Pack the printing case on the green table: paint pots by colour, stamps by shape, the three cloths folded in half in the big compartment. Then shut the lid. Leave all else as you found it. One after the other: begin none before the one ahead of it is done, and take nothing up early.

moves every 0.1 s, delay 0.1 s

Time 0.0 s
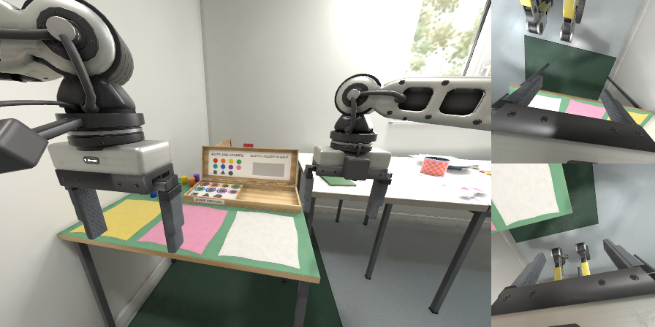C517 R547550323500600500598500481110e595506270 L463542295500600500402500519110e397491265 E511517

hold
E500510
E500533
E500567
E500600
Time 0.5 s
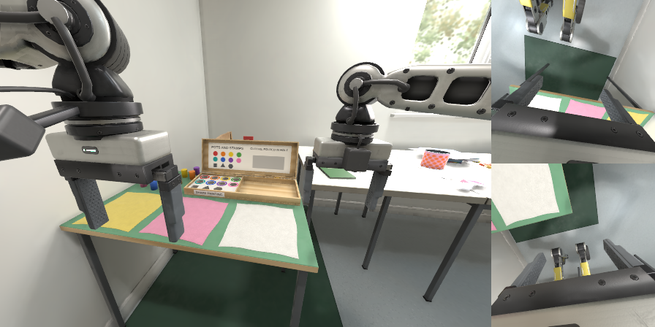C523 R547547323500600500598500481110e595503270 L463539295500600500402500519110e397488265 E511523

E500623
E501631
E501622
E500597
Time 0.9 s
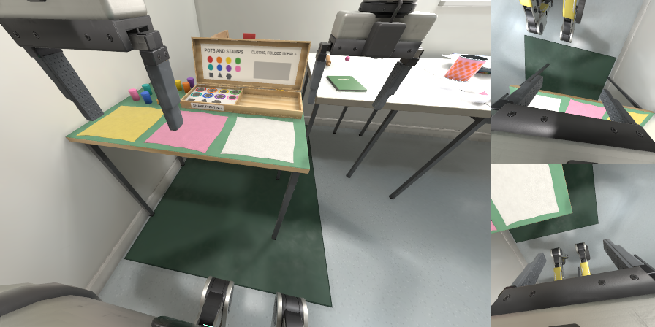C554 R547536327500600500598500481110e595492274 L463528300500600500402500519110e397477270 E511554

E500562
hold
hold
hold
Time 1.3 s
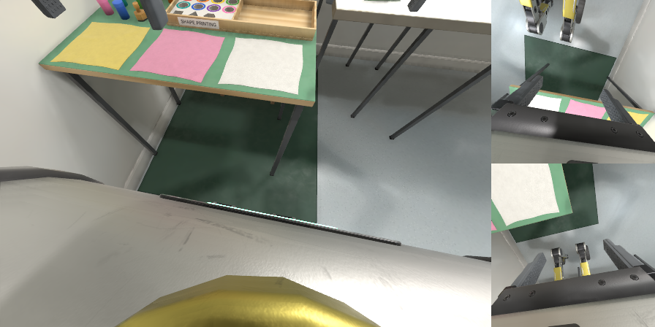C566 R547532330500600500598500481110e595489278 L463524303500600500402500519110e397474273 E511566

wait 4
L499500500500499500500
L498499501500497500500
L495498503501495499500
L492496505502492498500
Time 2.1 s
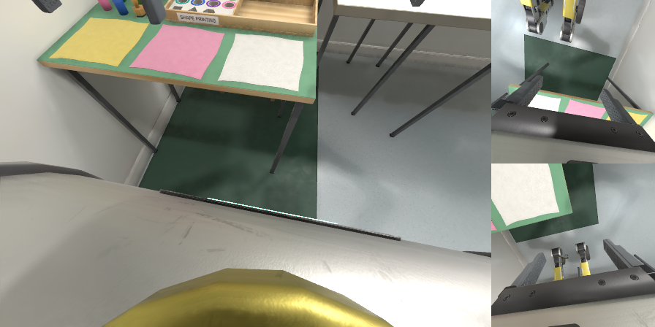C566 R547532330500600500598500481110e595489278 L463524303500600500402500517110e397474273 E511566

L489496506502488497500e492504490
L487495507501484497500e491504488
L484494508501482496500e489506487
L481494509502480495500e487509486
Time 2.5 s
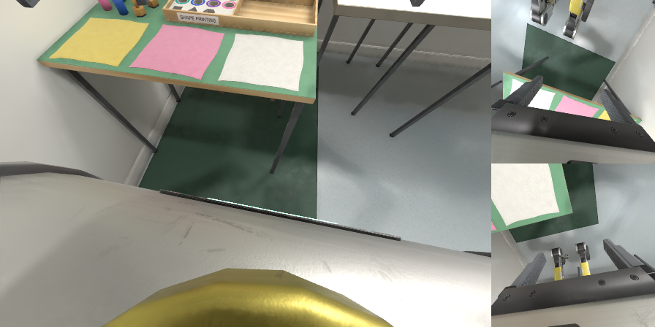C566 R547532330500600500598500481110e595489278 L458522306504600503400504501110e394475269 E511566

L478494510502477495500e486511485
L476494510501475494500e485513485
L475495509500473492500e484516484
L473497508500472491500e483519484
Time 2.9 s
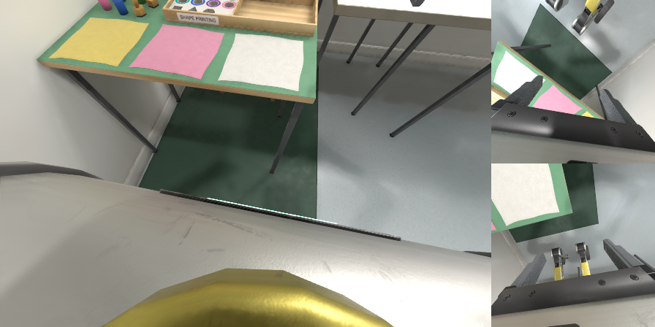C566 R547532330500600500598500481110e595489278 L449520310510599507406512468110e388480263 E511566

L472499508498471490500e483522485
L473501508497470489500e484524488
L474503508496469488500e485527490
L476506508494470487500e486529493
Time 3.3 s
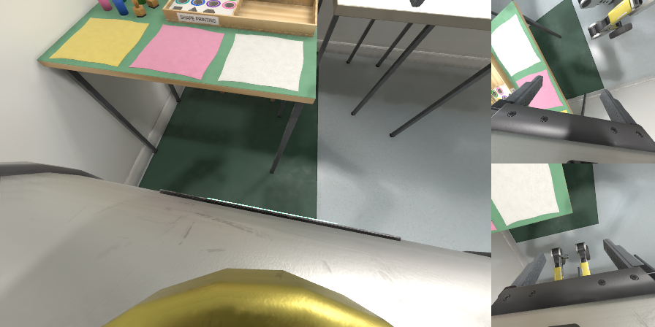C566 R547532330500600500598500481110e595489278 L438519313522597511431523432110e380490257 E511566

L478509508492471487500
L481512509490471487500
L486515510489472487500e491532504
L491516510487474487500e493533509
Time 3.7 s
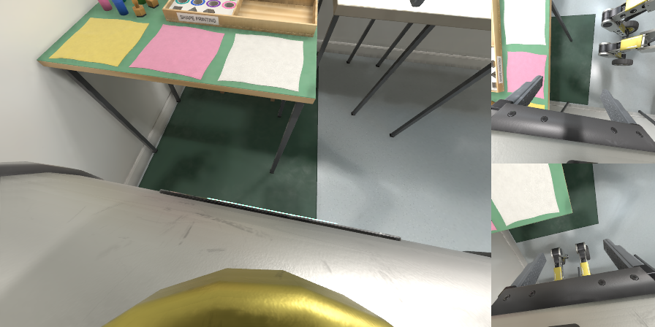C566 R547532330500600500598500481110e595489278 L428523317535593513472524407110e374503255 E511566

L496518511486476488500e495532512
L501518513485478490500e498528518
L506518514484479492500e500525522
L510517514483481494500e503523525
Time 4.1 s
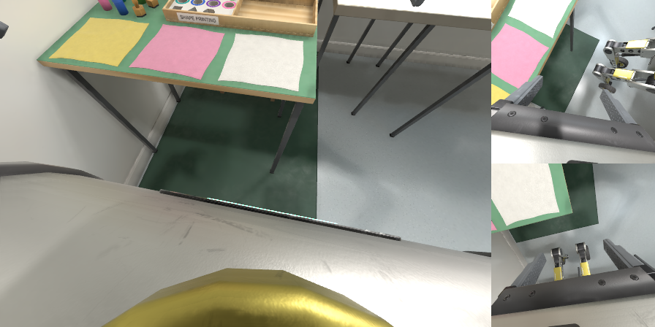C566 R547532330500600500598500481110e595489278 L426530322547588510510506401110e372516260 E511566

L514515514483482496500e506520528
Re500498500 L518513514483483498500e508514529
Re499499500 L521512514484484500500e510507529
Re499500499 L522509514484485503500e512503531
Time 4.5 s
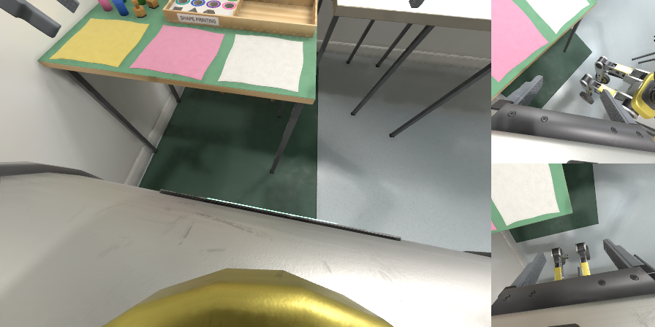C566 R547533330500600500598500481110e595489278 L432537328552586501535480409110e375525271 E511566

Re500500499 L522507513485486506500e514498531
Re500500500 L521505512488486508500e514494528
L520503511490485509500e515490525
Re500498500 L518501511491485511500e515486523
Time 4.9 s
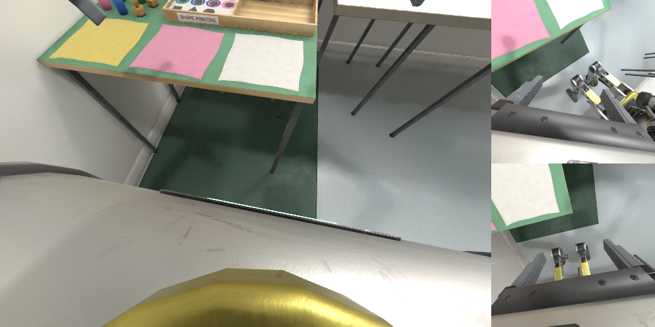C566 R547532330500600500598500481110e595488277 L441539333546589493555465424110e380524284 E511566

L515500510493486512500e516483522
L512498509495486512500e515482518
L509497508496485512500e514482515
L508496508498485512500e514479513
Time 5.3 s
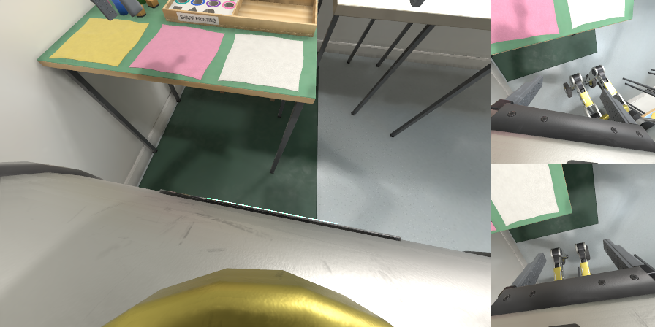C566 R547532330500600500598500481110e595488277 L448539338532594491576469442110e387517293 E511566

L506495508499486512500e513479510
L503494507500487511500e512481508
L501494506501487510500e511482506
L500494506502488510500e510482504
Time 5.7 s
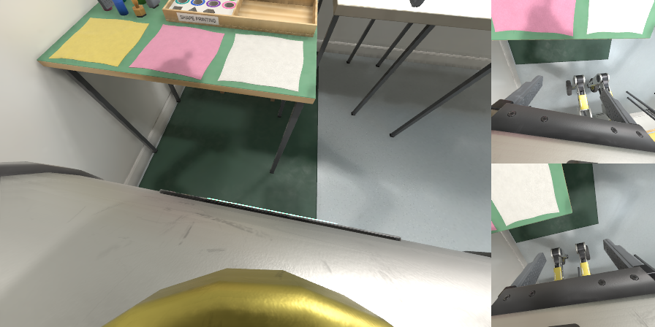C566 R547532330500600500598500481110e595488277 L450537341516598494590483460110e392509298 E511566

L499494505502490508500e509484503
L499495504502492507500e508486502
L499496503502493505500e506490501
L499496503501495504500e504494501
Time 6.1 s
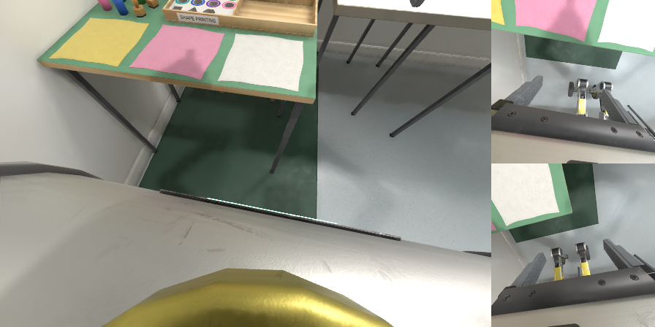C566 R547532330500600500598500481110e595488277 L450535343504600498597496475110e396502299 E511566

L499497502501496503500e503495501
L499499501
hold
L500500500
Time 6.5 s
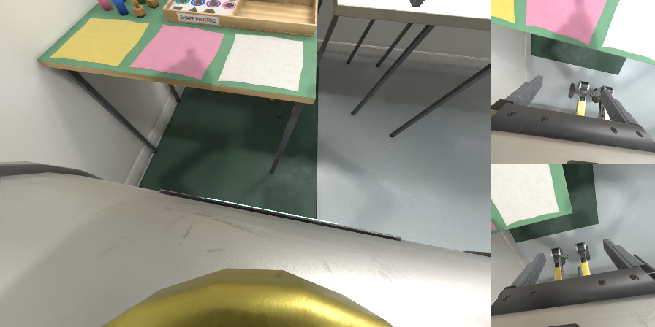C566 R547532330500600500598500481110e595488277 L450534344500600500598500481110e397500299 E511566

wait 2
B500500502
B500500508
B500500517
B500500527
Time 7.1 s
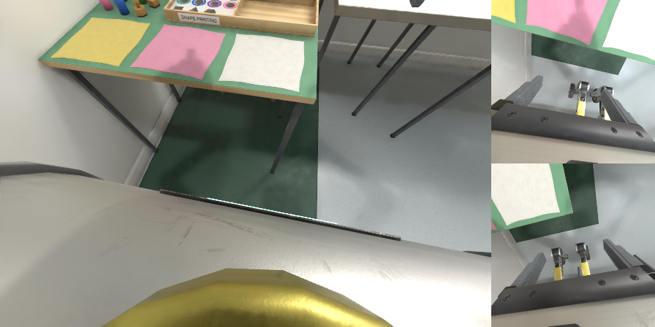C566 R547532330500600500598500481110e594488278 L450534344500600500598500481110e396500298 E511566

R499500500 L499500500 B500500537
B500500546
B500500555
R499500500 L499500499 B500500562
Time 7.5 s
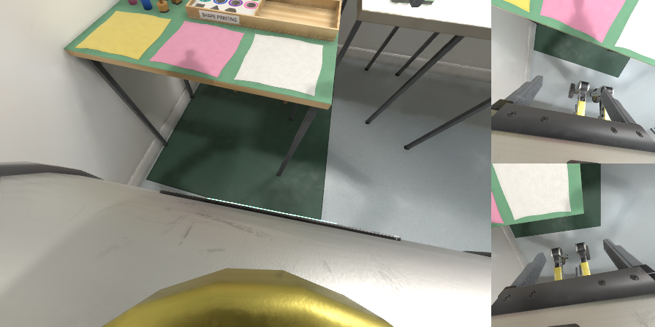C566 R547532330500600500598500481110e594488277 L449534344500600500598500481110e397500299 E511566

B500500568
B500500572
B500500577
R500500501 B500500580
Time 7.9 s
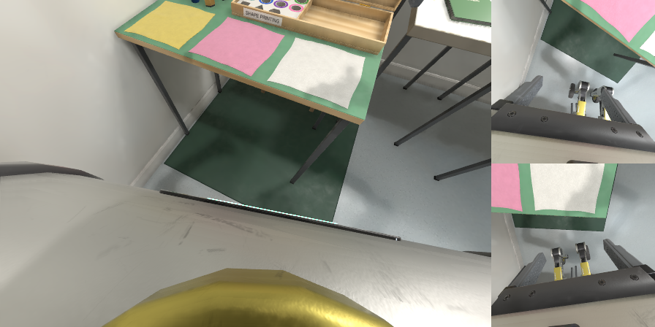C566 R546532330500600500598500481110e593488280 L449534344500600500598500481110e395500296 E511566

B500500582
B500500582
B500500581
B500500580
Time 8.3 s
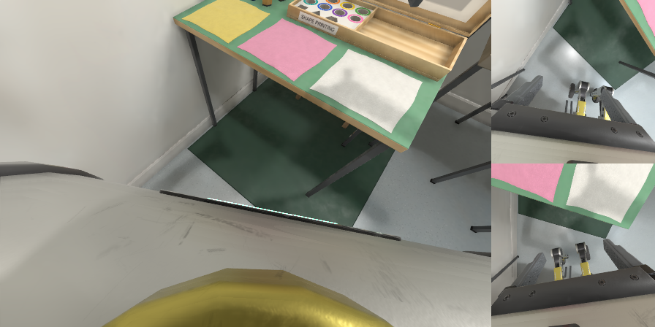C566 R546532331500600500598500481110e593488281 L449534344500600500598500481110e395500296 E511566

B500500577
B500500572
B500500566
B500500560
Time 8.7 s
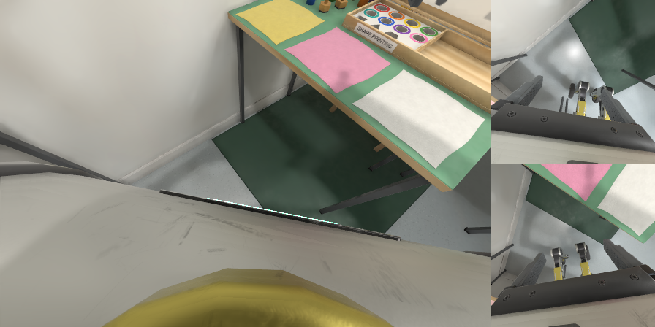C566 R546532331500600500598500481110e594488278 L449534344500600500598500481110e397500299 E511566

B500500553
B500500545
R501500499 B500500535
L501500501 B500500526
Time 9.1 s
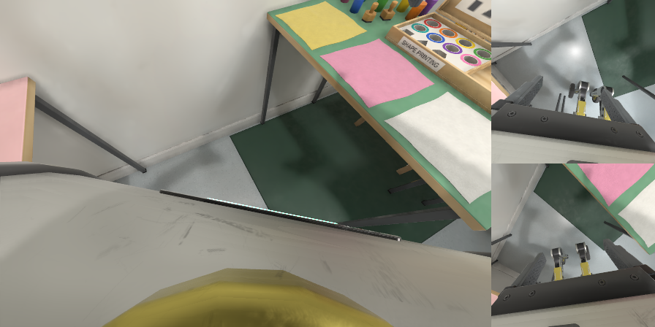C566 R546532331500600500598500481110e594488279 L449534344500600500598500481110e396500298 E511566

B500500516
R501500500 B501500507
L501500500 B509500501
B523500499
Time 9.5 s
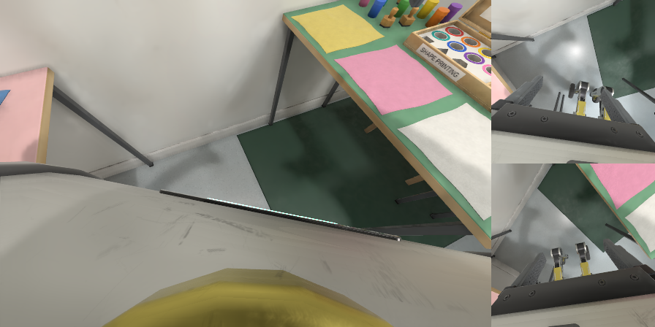C566 R547532330500600500598500481110e595488278 L450534344500600500598500481110e397500299 E511566

B539500500
B551500500
B556500501
B553500500
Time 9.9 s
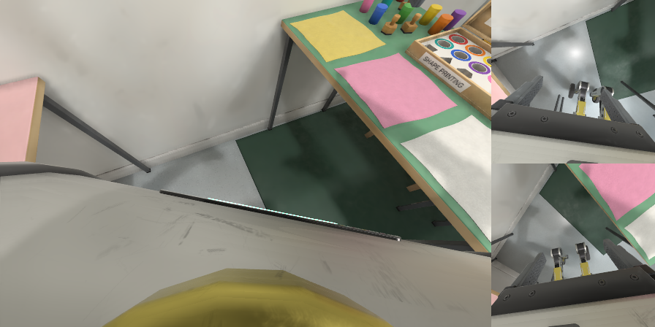C566 R547532330500600500598500481110e595488280 L450534344500600500598500481110e398500302 E511566

B544500500
B530500500
B514500500
B503500497
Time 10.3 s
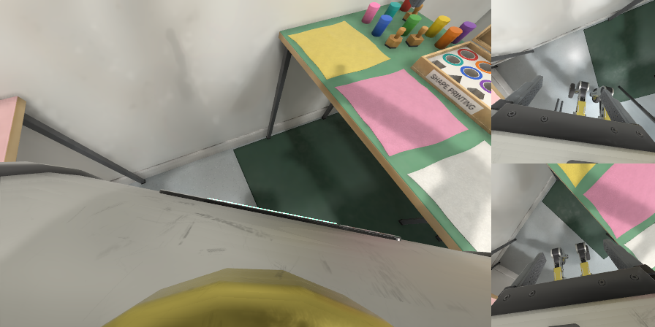C566 R547533330500600500598500481110e594488277 L450534344500600500598500481110e397500299 E511566

B502500489
B506500480
B511500472
R501500500 B515500464
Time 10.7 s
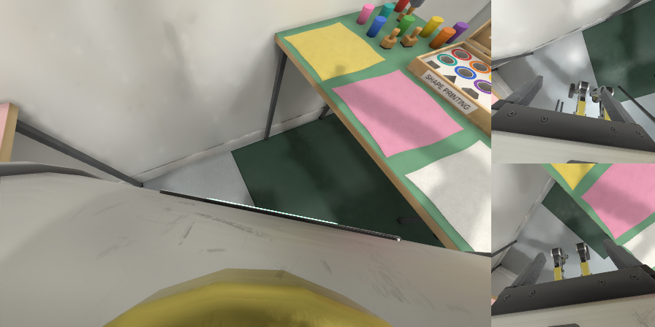C566 R547532330500600500598500481110e595488277 L450534344500600500598500481110e398500301 E511566

L501500500 B518499456
B521499448
B523499442
B526499436
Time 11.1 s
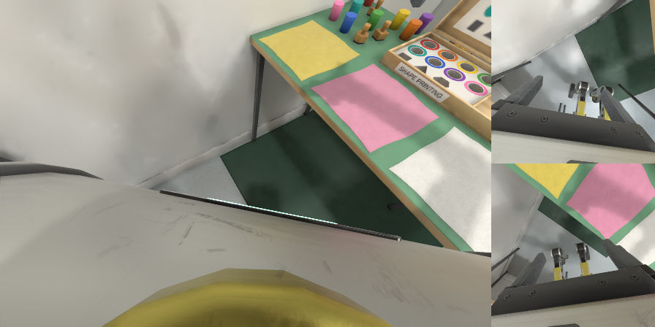C566 R547532330500600500598500481110e596488276 L450534344500600500598500481110e399500303 E511566

R501500500 L501500501 B528498431
L501500501 B529498426
B530497422
R500500499 B532497419
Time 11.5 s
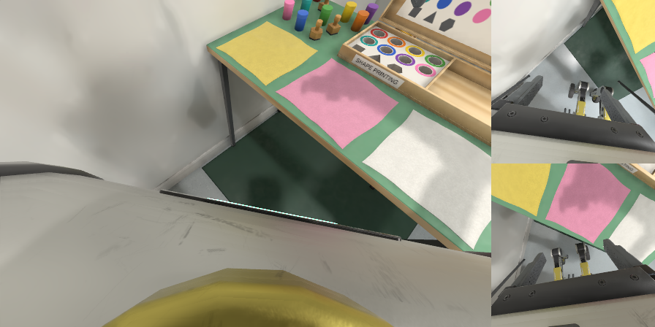C566 R547532330500600500598500481110e597488276 L450534344500600500598500481110e400500304 E511566

B533498417
B533498416
B533497416
B533497417
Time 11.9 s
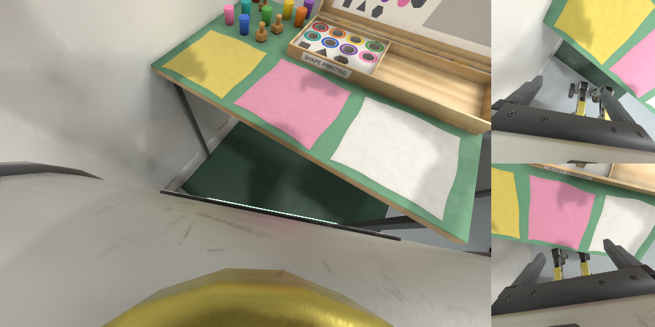C566 R547532330500600500598500481110e597488276 L450534344500600500598500481110e401500304 E511566

L501500500 B532498418
B531498420
B530498423
B529498428
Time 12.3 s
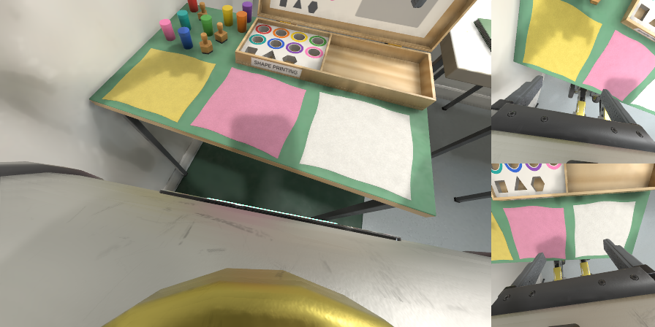C566 R547532330500600500598500481110e595488277 L450534344500600500598500481110e398500300 E511566

B527498433
B524498438
B522499444
L499499499 B519499451
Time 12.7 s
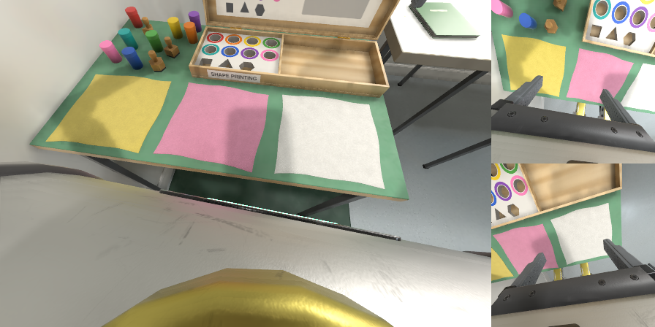C566 R547532330500600500598500481110e596488276 L450534344500600500598500481110e399500303 E511566

R499500500 B516500459
R499500500 B513500467
B510500475
L499500500 B507500483
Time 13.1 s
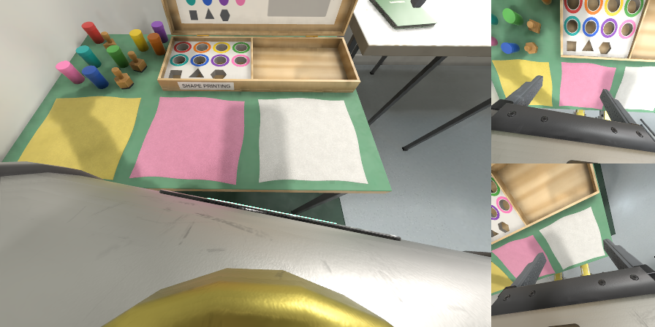C566 R547532330500600500598500481110e595488277 L450534344500600500598500481110e398500301 E511566

R499500500 L499500499 B503500492
hold
hold
hold
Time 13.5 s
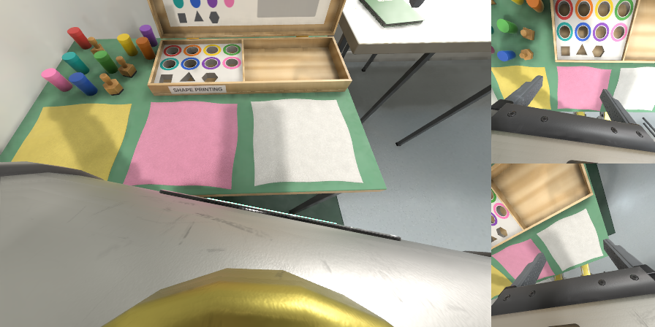C566 R547532330500600500598500481110e595488277 L450534344500600500598500481110e397500299 E511566

hold
E504495
E520476
E545445
E570416
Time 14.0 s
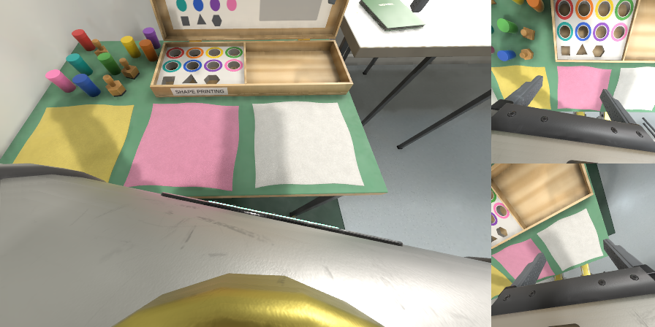C563 R551533328500600500597500477110e596489273 L454535345500600500597500477110e400501302 E513563

E583400
E578406
E556433
hold
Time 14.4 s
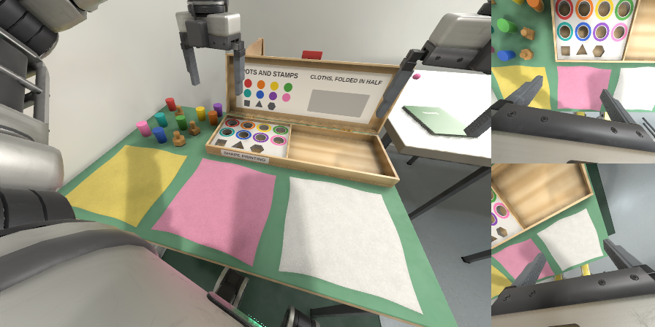C543 R575540304500600500587500450110e603495239 L488541349500600500587500450110e424508323 E530543

hold
hold
hold
hold
